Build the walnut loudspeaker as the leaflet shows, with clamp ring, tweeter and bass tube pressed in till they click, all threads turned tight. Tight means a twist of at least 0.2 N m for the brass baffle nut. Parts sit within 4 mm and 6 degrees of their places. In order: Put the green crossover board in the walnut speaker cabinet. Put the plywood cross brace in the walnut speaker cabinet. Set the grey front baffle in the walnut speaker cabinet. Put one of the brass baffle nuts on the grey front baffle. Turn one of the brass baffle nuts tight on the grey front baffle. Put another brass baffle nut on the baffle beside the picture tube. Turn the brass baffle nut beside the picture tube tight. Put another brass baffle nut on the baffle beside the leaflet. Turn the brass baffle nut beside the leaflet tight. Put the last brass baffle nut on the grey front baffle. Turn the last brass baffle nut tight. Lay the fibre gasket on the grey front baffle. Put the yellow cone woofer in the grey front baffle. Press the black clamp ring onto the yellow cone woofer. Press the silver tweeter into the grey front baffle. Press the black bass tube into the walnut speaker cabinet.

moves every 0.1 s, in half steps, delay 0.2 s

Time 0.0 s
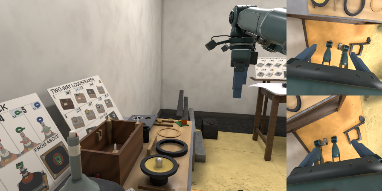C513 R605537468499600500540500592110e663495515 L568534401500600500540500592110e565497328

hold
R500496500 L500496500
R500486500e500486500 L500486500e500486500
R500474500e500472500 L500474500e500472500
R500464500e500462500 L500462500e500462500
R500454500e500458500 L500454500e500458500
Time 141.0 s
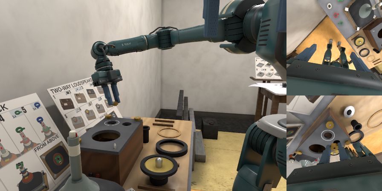C513 R470552437527593475568500573024e522491483 L529496320500600500463500593110e579459266

R509504391499494498500e464506449
R509512391499494498500e462508441
R508518394500494500500e465510437
R510522397501494502500e467516434
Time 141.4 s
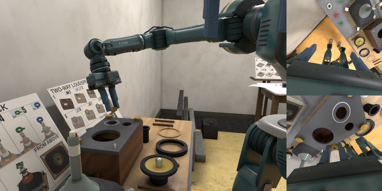C513 R472553413529593477564499577024e514491472 L529496320500600500463500593110e579459266

R508524412500494500500
R506522426
R504516449498498501500
R504510467
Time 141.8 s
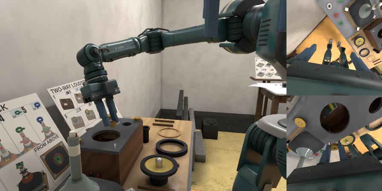C513 R473558393530593478561499579024e508495458 L529496320500600500463500593110e579459266

R501504484
hold
hold
R501500502
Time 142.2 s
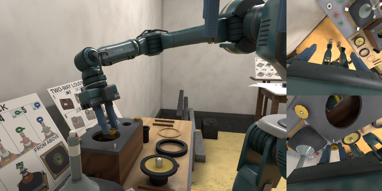C513 R473559388530593478561500580024e507496455 L529496320500600500463500593110e579459266

hold
hold
hold
R511510490
R518522482
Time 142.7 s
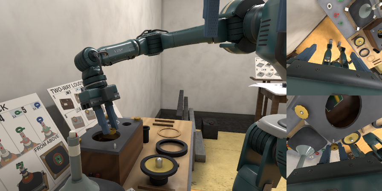C513 R473559389530593478561500580024e507496455 L529496320500600500463500593110e579459266

R514528484
R505526493
R501524497
R500522500
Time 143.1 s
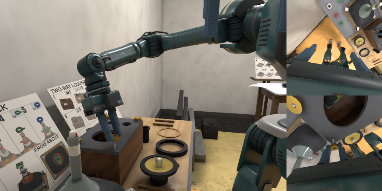C513 R476565386530593478560500580024e507498454 L529496320500600500463500593110e579459266

R500518500
R500516500
hold
hold
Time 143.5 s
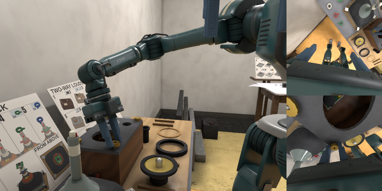C513 R476569386530593478560500580024e507500453 L529496320500600500463500593110e579459266

hold
R501504502502500499511
hold
hold
hold
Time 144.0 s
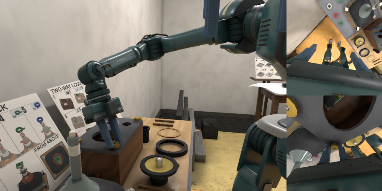C513 R476569386530593479560499580035e507500453 L529496320500600500463500593110e579459266

R500500500496478511500
R500500500491438527500
R500500500490410534500
R500500500493404535500e498488501
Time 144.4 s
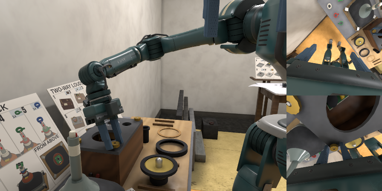C513 R476569386524596483532509594035e507500453 L529496320500600500463500593110e579459266

R500502500496402533500
R501502502499400530500
R500502500502396528500
R500500500507398523500e495484489
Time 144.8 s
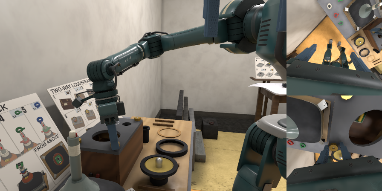C513 R476570386509599494456509589035e507498453 L529496320500600500463500593110e579459266

R500498500509422518465
R500500500504464509500
hold
hold
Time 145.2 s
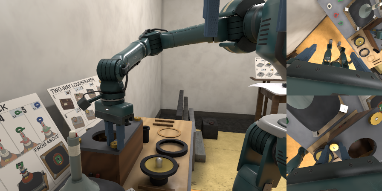C513 R476569386499600501420499560025e506495452 L530496320500600500463500593110e579458266

hold
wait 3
R500500500500548500500
R500500500500598500500
R500500500500616500500
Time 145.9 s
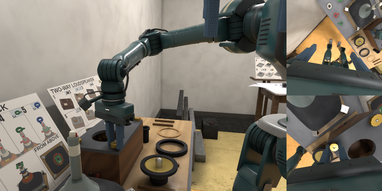C513 R476569386499600501430499571024e506496452 L529496320500600500463500593110e579458266

R498500501500616500500
R498500501500616500500
R499500503500618500500
R497500504502616499500e499502498
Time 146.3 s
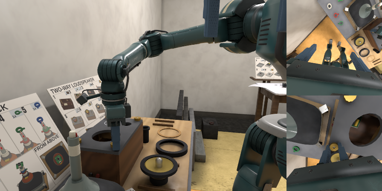C513 R476570385500600501511499599024e506497452 L530496320500600500463500593110e579458266

R497500504502616499500
R498500505503616501500
R498500505503618501500
R499500507502618499500
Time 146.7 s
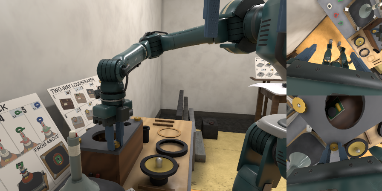C513 R476570385500600500577500564024e507498452 L529496320500600500463500593110e579459266

R502500504502616499500
R502500504502618499500
R502500504502618499500
R502500504502616499500
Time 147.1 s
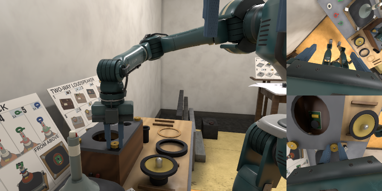C513 R476570385500600501598501480023e507500452 L529496320500600500463500593110e579459266

R502500504502616499500e500502500
R502500504502618499500
R502500504502616499500
R502500504502618499500
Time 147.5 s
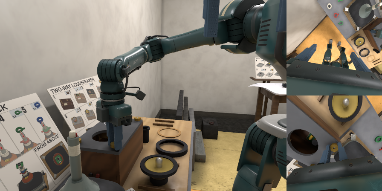C513 R476570385499600500547501412023e507502452 L529496320500600500463500593110e579459266

R502500504502618499500
R502500504502616499500
R501500502502616499500
R501500502502616499500
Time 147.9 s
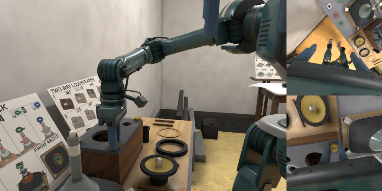C513 R476570385499600501460500408023e508504453 L529496320500600500463500593110e579459266

R501500502499616498500
R501500502499616498500
R501500502502608499500
R501500502502568499500
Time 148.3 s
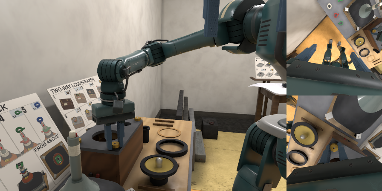C513 R476570385499600500404500472023e509507453 L529496320500600500463500593110e579459266

hold
hold
hold
R501500502500500500510
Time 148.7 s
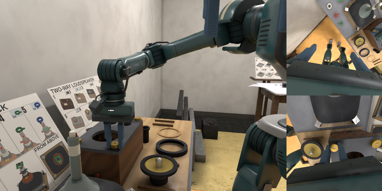C513 R476570385499600501401499513023e509508452 L529496320500600500463500593110e579459266

hold
hold
hold
R500500500502474499500
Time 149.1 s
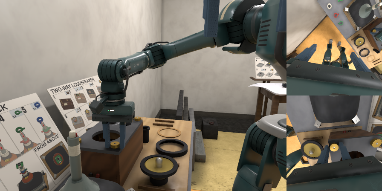C513 R476570386499600501401499513033e509508453 L529496321500600500463500593110e579459266

R500500500500430500500e495486498
R500500500500400500500
R500500500500390500500
R502500499499390498500
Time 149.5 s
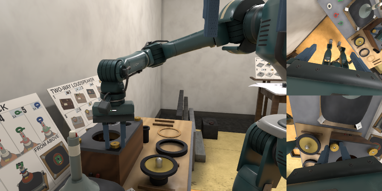C513 R476570386499600501405500468033e509506453 L529496320500600500463500593110e579459266

R500500500499390498500
R498500501500388500500
R500498500498390501500
R502500499498388501500
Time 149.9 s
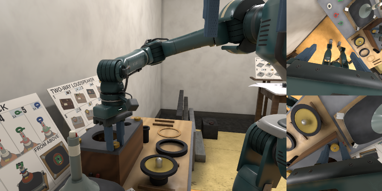C513 R476570386500600501460501408033e508504452 L529496320500600500463500593110e579459266

R500500500500390500500
R500500500500390500500e495484498
R500500500500388500500
R500500500500388500500
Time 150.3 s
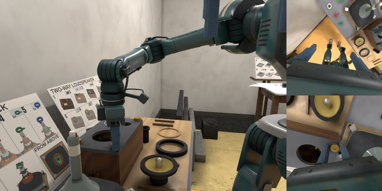C513 R476570386500600501542501409033e507502452 L529496320500600500463500593110e579459266

R500500500499388498500
R500500500499390498500
R500500500498390501500
R500500500498390501500
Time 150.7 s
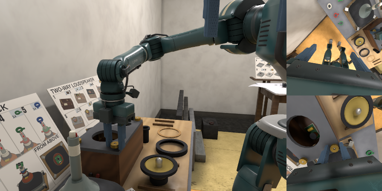C513 R476570386500600501596500472033e507500452 L529496320500600500463500593110e579459266

R500500500500388500500
R500500500500390500500
R500500500499390498500
R500500500499388498500e497486499
